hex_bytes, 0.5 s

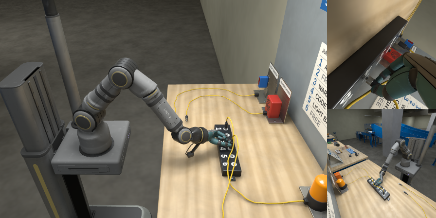R 238 717 815, 88 34 -33, 32 10 94, 0, tips 12 31 104, 13 49 105, 6 37 53. Base. Camera 773, -2 55 83, 100 4 0

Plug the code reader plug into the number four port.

75E7FB7E47C788995CFA87C76DE87C7CF93A898800800800800800800
